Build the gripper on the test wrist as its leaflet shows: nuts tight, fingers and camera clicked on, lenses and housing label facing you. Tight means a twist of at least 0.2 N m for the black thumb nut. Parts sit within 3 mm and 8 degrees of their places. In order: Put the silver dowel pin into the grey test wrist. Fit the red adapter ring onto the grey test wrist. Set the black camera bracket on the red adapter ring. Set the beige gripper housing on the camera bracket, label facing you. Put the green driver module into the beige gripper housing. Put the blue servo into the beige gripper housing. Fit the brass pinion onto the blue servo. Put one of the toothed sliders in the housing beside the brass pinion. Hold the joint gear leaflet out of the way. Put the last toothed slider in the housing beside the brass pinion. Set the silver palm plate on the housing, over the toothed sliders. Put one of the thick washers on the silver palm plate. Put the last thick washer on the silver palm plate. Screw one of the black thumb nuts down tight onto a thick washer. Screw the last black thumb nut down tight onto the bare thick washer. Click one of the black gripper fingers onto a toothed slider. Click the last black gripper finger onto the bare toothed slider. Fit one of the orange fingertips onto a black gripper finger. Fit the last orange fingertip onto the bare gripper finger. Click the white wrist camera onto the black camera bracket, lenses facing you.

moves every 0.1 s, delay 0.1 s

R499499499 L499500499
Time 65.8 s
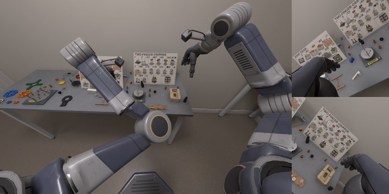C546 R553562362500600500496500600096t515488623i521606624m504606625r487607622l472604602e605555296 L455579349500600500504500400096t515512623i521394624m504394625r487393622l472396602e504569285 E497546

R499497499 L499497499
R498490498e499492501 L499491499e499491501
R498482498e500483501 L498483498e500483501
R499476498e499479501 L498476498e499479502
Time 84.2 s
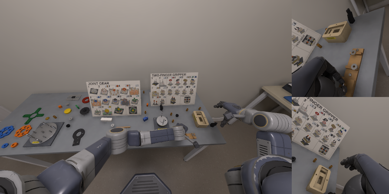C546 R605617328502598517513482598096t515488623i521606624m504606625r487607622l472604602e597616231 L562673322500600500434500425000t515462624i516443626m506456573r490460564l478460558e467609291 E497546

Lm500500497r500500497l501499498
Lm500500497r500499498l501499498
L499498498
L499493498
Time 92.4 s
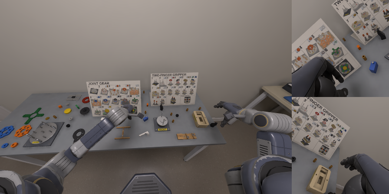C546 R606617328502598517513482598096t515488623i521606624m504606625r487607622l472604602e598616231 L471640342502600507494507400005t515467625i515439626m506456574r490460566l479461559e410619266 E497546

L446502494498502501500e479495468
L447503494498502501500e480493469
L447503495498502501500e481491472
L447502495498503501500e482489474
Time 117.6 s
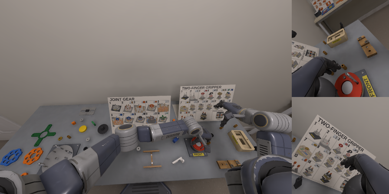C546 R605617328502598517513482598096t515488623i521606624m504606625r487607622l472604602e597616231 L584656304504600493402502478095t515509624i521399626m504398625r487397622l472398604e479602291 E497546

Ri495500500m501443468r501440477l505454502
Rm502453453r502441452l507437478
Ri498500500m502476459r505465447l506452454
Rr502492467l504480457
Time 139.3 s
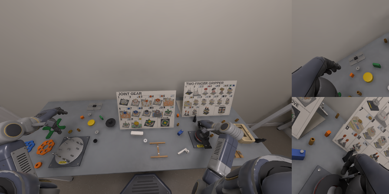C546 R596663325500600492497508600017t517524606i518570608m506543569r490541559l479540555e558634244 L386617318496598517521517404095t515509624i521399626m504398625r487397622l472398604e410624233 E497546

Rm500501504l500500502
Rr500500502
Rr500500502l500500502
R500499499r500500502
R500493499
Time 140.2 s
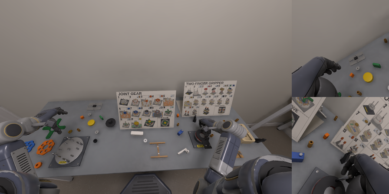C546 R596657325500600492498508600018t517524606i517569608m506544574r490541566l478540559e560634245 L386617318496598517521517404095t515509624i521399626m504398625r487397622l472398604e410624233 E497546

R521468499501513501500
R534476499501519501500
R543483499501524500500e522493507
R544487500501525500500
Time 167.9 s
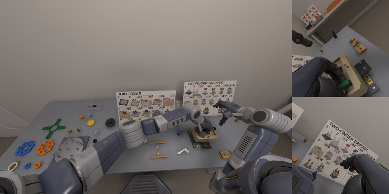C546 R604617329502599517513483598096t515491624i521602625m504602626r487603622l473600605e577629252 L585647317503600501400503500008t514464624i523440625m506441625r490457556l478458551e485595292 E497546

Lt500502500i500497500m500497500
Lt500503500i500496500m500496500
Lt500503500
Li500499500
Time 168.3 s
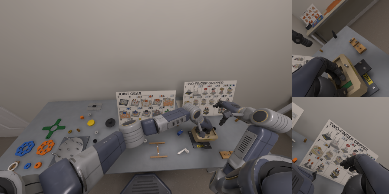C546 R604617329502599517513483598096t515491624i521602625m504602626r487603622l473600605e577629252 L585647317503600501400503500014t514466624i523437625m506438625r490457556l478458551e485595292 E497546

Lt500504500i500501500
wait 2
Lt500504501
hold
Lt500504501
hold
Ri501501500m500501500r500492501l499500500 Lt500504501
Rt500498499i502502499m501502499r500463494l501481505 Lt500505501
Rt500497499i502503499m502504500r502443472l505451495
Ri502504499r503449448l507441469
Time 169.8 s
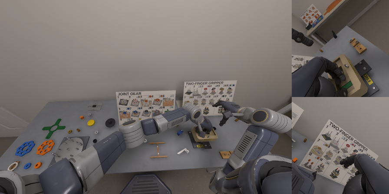C546 R604617329502599517513483598096t515488623i524606624m506606626r490540570l479538566e577629252 L585647317503600501400503500015t514468624i523437625m506437626r490457556l478458551e485595292 E497546

Rr500500498l500501497
Rl500501497
Lt500507501
Rt500512501i500490501m500493500 L497497498
Rt500516501i500485501m500488500 L497489498
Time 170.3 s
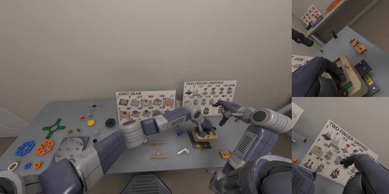C546 R604617329502599517513483598096t515488623i524606624m506606626r490540566l478539560e577629252 L585647317503600501400503500015t514468625i523437625m506437626r490457556l478458551e485595292 E497546

Rt500515501i500486501m500489500 L489483499500497500500
Rt499512500i500489500m500489500 L475482500501493499500t500499499r500501502l500501501
Ri500489500m500488500 L460486499501490499500t501496499r500502506l501502505
Rt500507500m500488500 L451489499500488499500i500499500r500501505l500501504
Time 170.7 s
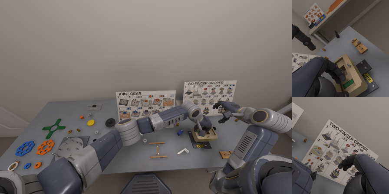C546 R604617329502599517513483598072t515505624i524589626m506593626r490540566l478539560e577629252 L580641317504600502400504495022t514474625i523437625m506437626r490457556l478459551e477597295 E497546

Rt500505500i500496500m500495500 L447492499500487499500r500501503l500501503
Rt500501500 L446494498500487500500r500502503l501502503e454522494
Rt500507500i500496500m500497500r500500499l501500499 L446493498500487500500r500502504e457520489
Rt500501500i500499500m500497500r500501500l501500500 L446493499500487500500l501501503e460520484
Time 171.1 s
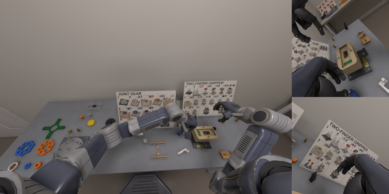C546 R604617329502599517512483598056t515512624i524582626m506584626r490540566l478539560e577629252 L558637317505600503403506476018t515470624i523437625m506437626r490460561l478461556e457609295 E497546

Rt500506499i500496499m500496499 L446494500500486500500e464520479
Rt500498500i500502500m500499500r500500501 L446494500500486500500r500499501e467520475
L446494499500487500500r500499501l500499501e470519472
L446494499500487500500r500499501e474517468
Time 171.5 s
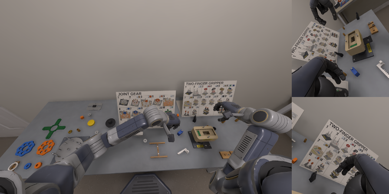C546 R604617329502599517513483598048t515516624i524578625m506580625r490541566l479539560e577629252 L534635318506600505410508456018t515470624i523436625m506437626r490461565l479462559e440618285 E497546

L446493499500487500500e478516465
L446493499500487500500e483516462
L446494500500486500500i501500500e489515460
L446494500500486500500e495513459
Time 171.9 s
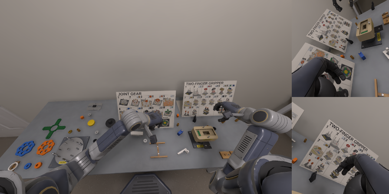C546 R604617329502599517513483598053t515513624i524581626m506581626r490540566l479539560e577629252 L511632318507600507421509439018t515470624i523436625m506437626r490460566l479461559e430626269 E497546

L446494499500487500500e501512459
L446494499501487500500e508510462
L446494500501487501500e513508466
L446495499500487501500e517505472
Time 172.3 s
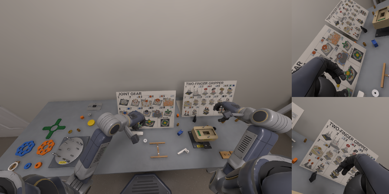C546 R604617329502599517513483598053t515513624i524581626m506581626r490540566l479539560e578629252 L488629318507599509436511424018t515470624i524436625m506437626r490460566l479461559e431632250 E497546

L446495499500487500500e517503478
L445494500501486500500
L445494500501486501500
L446495499500487501500
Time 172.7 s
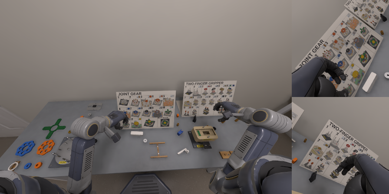C546 R604617329502599517513483598053t515513624i524581626m506581626r490540566l479539560e577629252 L464626319505599512454513412018t515470624i524436625m506437626r490460566l479461559e439634239 E497546

L446494499500487500500
L446493499501486500500
R496502499500502500500 L447494499501487500500
R490509498499506500500 L447494500501487500500
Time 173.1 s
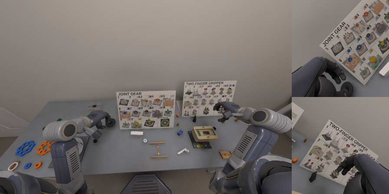C546 R604617329502599517513483598053t515513624i524581626m506581626r490540566l479539560e577629252 L440623319503599513473514405018t515470624i524436625m506437626r490460566l479461559e438634239 E497546

R481517499498510501500 L446494500501486500500
R473525499497515501500 L446494499501486500500e477496502
R467531499496519501500 L446493499501486500500
R464534498496520501500 L447493499501486500500
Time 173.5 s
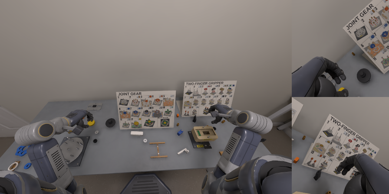C546 R597625329503599513528486595053t515513624i524581626m506581626r490540566l479539560e567632249 L416620319501599515493515401018t515470624i524436625m506437626r490460566l479461559e430632240 E497546

R464534498496520501500 L449493500501487500500
R465535498496521502500 L451494499501487501500
R466536498497521502500 L458495499501489501500
R466536499497521502500 L470496499501492500500
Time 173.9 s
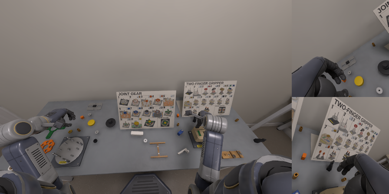C546 R581640329503600506556493583053t515513624i524581626m506581626r490540566l479539560e552634240 L394618319498599516514516402018t515470624i524436625m506437626r490460566l479461559e420629242 E497546

R468535499497520503500 L483497499501495500500
R472533498497518503500 L494498499
R480530498498514502500
R490524499499507501500 L501499499
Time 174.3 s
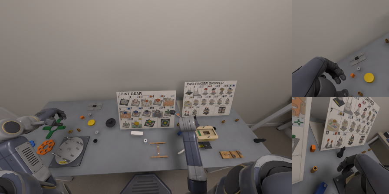C546 R567656328501600501578499563053t515513624i524581626m506581626r490540566l479539560e551634238 L385617319497599517522517404018t515470624i524436625m506437626r490460566l479461559e417628242 E497546

R496515499500503501500 L501499499
R499506499
hold
hold
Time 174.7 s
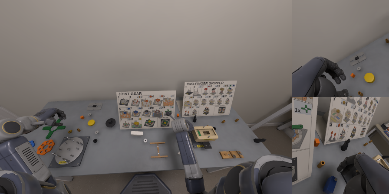C546 R563663328500600500582500557053t515513624i524581626m506581626r490540566l479539560e550634237 L384617319496598517522517404018t515470624i524436625m506437626r490460566l479461559e417628242 E497546

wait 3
R502500499 L503499499
hold
L502500499
hold
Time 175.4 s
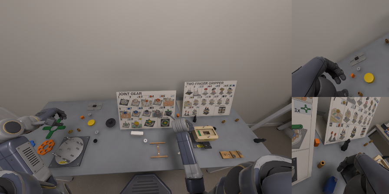C546 R564663328500600500582500557053t515513624i524581626m506581626r490540566l479539560e550634237 L385616320496598517522517404018t515470624i524436625m506437626r490460566l479461559e417628242 E497546

hold
R502506500500499500500
R503512500
R503514499
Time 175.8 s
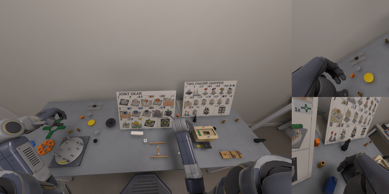C546 R564664328500600500582500557053t515513624i524581626m506581626r490540566l479539560e550634237 L385617320496598517522517404018t515470624i524436625m506437626r490460566l479461559e417628242 E497546

R502513499
R500511499
R500510499
R501506499
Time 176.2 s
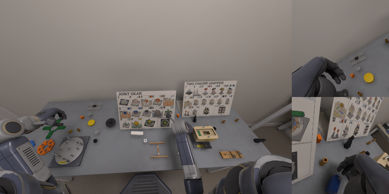C546 R564670328500600500582500557053t515513624i524581626m506581626r490540566l479539560e548634235 L385617320496598517522517404018t515470624i524436625m506437626r490460566l479461559e417628242 E497546

hold
hold
hold
Rt500505500i500495500m500494500
hold
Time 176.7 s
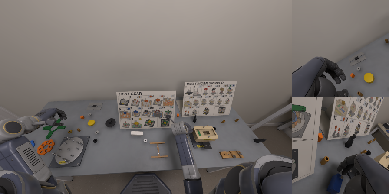C546 R565671328500600500582500557053t515513624i524581626m506580626r490540566l479539560e548633235 L385617320496598517522517404018t515470624i524436625m506437626r490460566l479461559e417628242 E497546

Rt500505500i500495500
Rt500504500i500494500m500494500
Rt500504500i500494500m500494500
Rt500504500i500494500m500494500
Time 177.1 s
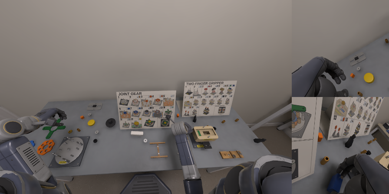C546 R565671328500600500582500557039t515519624i524574626m506573626r490540566l479539560e548633235 L385617320496598517522517404018t515470624i524436625m506437626r490460566l479461559e417628242 E497546

Rt500499500i500494500m500500499
Rt500503499i500498499m500498499
Rt501509498i499497499m500496498r500500498l500500498
Rt501514498i499496499m500494499r500500497
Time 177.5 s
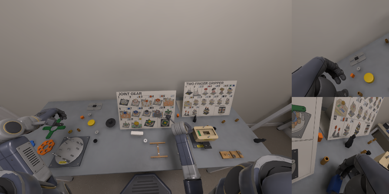C546 R565671328500600500582500557038t515518624i524570626m506571625r490540566l479539560e548633235 L385617320496598517522517404018t515470624i524436625m506437626r490460566l479461559e417628242 E497546

Ri499495499l500500497
Rm500494498r500500497
Ri499494499r500500497l501500498
Rr500500497l501501498
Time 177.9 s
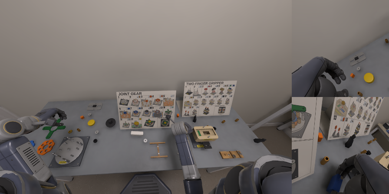C546 R565671328500600500582500557036t515520624i524571625m506570625r490540563l479539557e548633235 L385617320496598517522517404018t515470624i524436625m506437626r490460566l479461559e417628242 E497546

Rr500500497l501501498
R500496500
R500490500r500501497l500500498
R501480499
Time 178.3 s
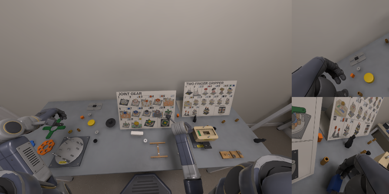C546 R564670329500600500582500557036t515520624i523571626m506570625r490540560l479540554e548633235 L385617320496598517522517404018t515470624i524436625m506437626r490460566l479461559e417628242 E497546

R501468499l500500498
R501459499500499500500
R501452499500497500500r499501498l500501498
R504453498500491500500
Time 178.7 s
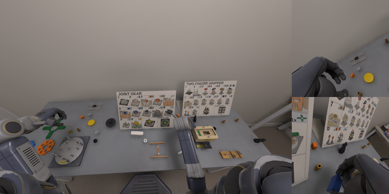C546 R565655328500600501581500558036t515520624i523571626m506570625r490541558l479540552e552634239 L385617320496598517522517404018t515470624i524436625m506437626r490460566l479461559e417628242 E497546

R509459496500483499500
R512471495500476498500i500495499r500502499
R513485494500473498500
R513493494500472498500
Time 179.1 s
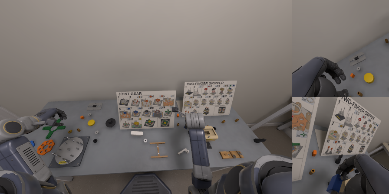C546 R568640327502600501561498579036t515520624i524571626m506570625r490542556l478541551e555634242 L385617319496598517522517404018t515470624i524436625m506437626r490460566l479461559e417628242 E497546

R513495495500472498500
R514496495501472498500
R514496495501471498500
R513496494501471498500
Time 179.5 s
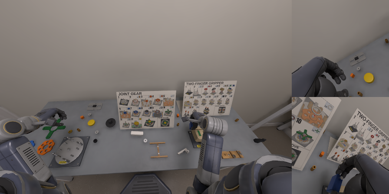C546 R574638325504600502523497597036t515520624i524571626m506570625r490543556l478541551e550634239 L385617320496598517522517404018t515470624i524436625m506437626r490460566l479461559e417628242 E497546

R513496494501472498500
R514496494501472498500e521499510
R514496495501471498500
R514496494501471499500
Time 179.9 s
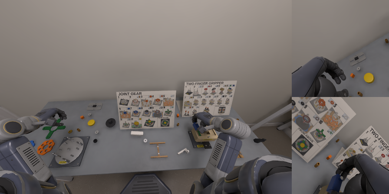C546 R580636323506600506479495598036t515520624i524571626m506570625r490543556l478541551e555634243 L385617320496598517522517404018t515470624i524436625m506437626r490460566l479461559e417628242 E497546

R513496494501472499500
R514496494501472499500
R513495494502472500500
R513495494502472500500
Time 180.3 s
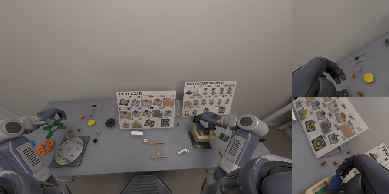C546 R586635321504599510439494579036t515520624i524571626m506570625r490543556l478541551e568632247 L385617320496598517522517404018t515470624i524436625m506437626r490460566l479461559e417628242 E497546

R514496495502472500500
R514496495502472500500e537485503
R513495495502472500500e543480496
R514496494502472500500e544476495
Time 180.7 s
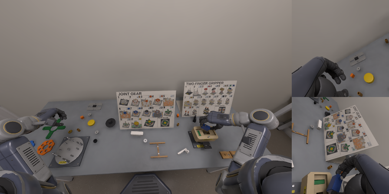C546 R591633319499599514412492546036t515520624i524571626m506570625r490543556l478541551e582627250 L385617319496598517522517404018t515470624i524436625m506437626r490460566l479461559e417628242 E497546

R514496494502472500500e542473496
R512500495502475500500e536473496
R510508496502479500500e528476495
R507514497501484500500e519482495
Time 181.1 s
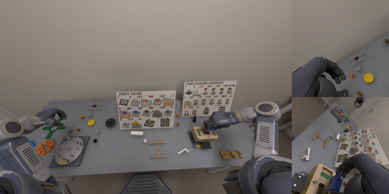C546 R597633317493599515401492507036t515520624i524571626m506570625r490543556l478541551e600616248 L385617319496598517522517404018t515470624i524436625m506437626r490460566l479461559e417628242 E497546

R504517497501491500500e511489495
R501517498e505495494
R500514498500499499500e503497495
R500509499e502498498
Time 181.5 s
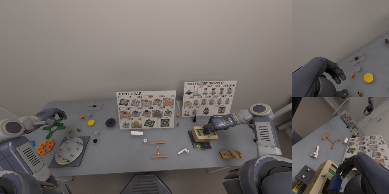C546 R598640317491598515400492495036t515520624i524571626m506570625r490543556l478541551e606610245 L385617319496598517522517404018t515470624i524436625m506437626r490460566l479461559e417628242 E497546

hold
hold
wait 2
R499500499
R498500499
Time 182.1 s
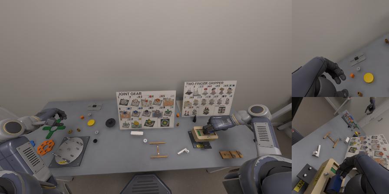C546 R598642317492599515400492495036t515520624i524571626m506570625r490543556l478541551e606610245 L385617319496598517522517404018t515470624i524436625m506437626r490460566l479461559e417628242 E497546

hold
hold
hold
R499502499500499500500
R499505500500498500500e504496500
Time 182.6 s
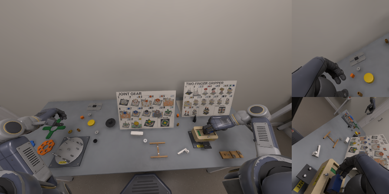C546 R598642317492598515400492495036t515520624i524571626m506570625r490543556l478541551e606610245 L385617319496598517522517404018t515470624i524436625m506437626r490460566l479461559e417628242 E497546

R500505500e506494498
R501503500e504495498
R500501499e502498499
R500500498e501499499
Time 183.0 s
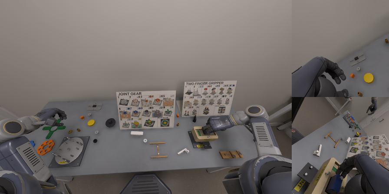C546 R598644317491599515401492493036t515520624i524571626m506570625r490543556l478541551e608609244 L385617319496598517522517404018t515470624i524436625m506437626r490460566l479461559e417628242 E497546

R501499497
R502499497
R501500499497500498500
R499501501494500496500
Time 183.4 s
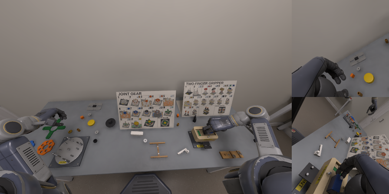C546 R599644316492599514400493493036t515520624i524571626m506570625r490543556l478541551e608608244 L385617319496598517522517404018t515470624i524436625m506437626r490460566l479461559e417628242 E497546

R498501503492500496500e509488511
R498501503492500496500e512484511
R498502502494500496500
R497502501496500497500
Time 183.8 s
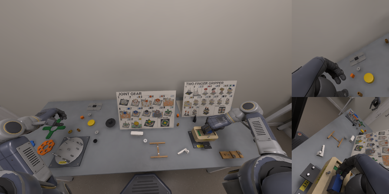C546 R598645317498600503400498494036t515520624i524571626m506570625r490543556l478541551e611604248 L385617319496598517522517404018t515470624i524436625m506437626r490460566l479461559e417628242 E497546

R498501500
R499500500499500500500
hold
hold
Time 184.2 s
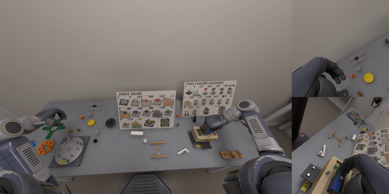C546 R598646318500600499400500494036t515520624i524571626m506570625r490543556l478541551e612603250 L385617319496598517522517404018t515470624i524436625m506437626r490460566l479461559e417628242 E497546

R500504499
R500508498
R499508498
R500505499
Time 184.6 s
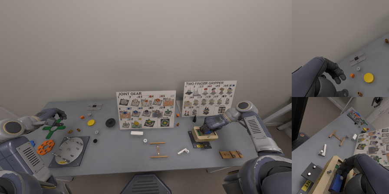C546 R598649318500600499400499494036t515520624i524571626m506570625r490543556l478541551e611603250 L385617319496598517522517404018t515470624i524436625m506437626r490460566l479461559e417628242 E497546

hold
R499501499
hold
hold
